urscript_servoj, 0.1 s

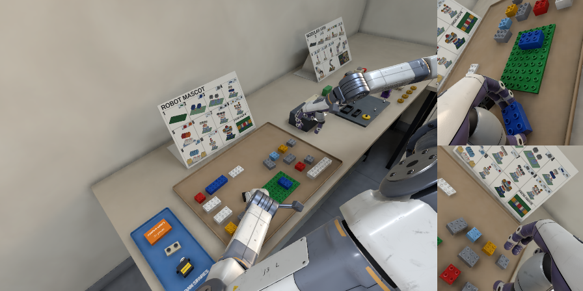R joints 35 63 -63 126 26 -62 58, 451 -223 182, 0 0 -100, 98 17 0, 48, tips 15 15 124, 24 78 125, 6 78 125, -10 40 66, -22 39 60. L joints 30 46 -80 107 19 -37 33, 394 105 27, 0 -1 -100, -71 71 0, 41, tips 15 -18 124, 24 -74 125, 6 -74 125, -10 -41 61, -21 -40 55. Torso joints 806. Base. Camera 114 481 784, 58 -45 -68, -66 -74 -8
servoj([0.6025, 1.0956, -1.1037, 2.2020, 0.4575, -1.0828, 1.0207]) # right
rq_move(128) # right
set_thumb([0.015, 0.015, 0.124]) # right
set_index([0.024, 0.078, 0.125]) # right
set_middle([0.006, 0.078, 0.125]) # right
set_ring([-0.010, 0.040, 0.066]) # right
set_little([-0.022, 0.039, 0.060]) # right
servoj([0.5223, 0.8049, -1.3907, 1.8633, 0.3389, -0.6465, 0.5823]) # left
rq_move(145) # left
set_thumb([0.015, -0.018, 0.124]) # left
set_index([0.024, -0.074, 0.125]) # left
set_middle([0.006, -0.074, 0.125]) # left
set_ring([-0.010, -0.041, 0.061]) # left
set_little([-0.021, -0.040, 0.055]) # left
set_torso([0.806])
set_base([0.000, 0.000, 0.0000])

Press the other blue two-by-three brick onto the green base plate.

servoj([0.6022, 1.0970, -1.1035, 2.2023, 0.4575, -1.0815, 1.0207]) # right
rq_move(127) # right
set_middle([0.006, 0.079, 0.125]) # right
set_ring([-0.010, 0.041, 0.066]) # right
set_little([-0.021, 0.039, 0.060]) # right
servoj([0.4618, 0.7589, -1.3065, 1.9216, 0.2353, -0.8017, 0.7193]) # left
rq_move(185) # left
set_thumb([0.019, -0.056, 0.111]) # left
set_index([0.022, -0.054, 0.120]) # left
set_middle([0.005, -0.055, 0.119]) # left
set_ring([-0.010, -0.041, 0.060]) # left
set_little([-0.021, -0.040, 0.053]) # left
set_base([0.000, 0.000, 0.0002])
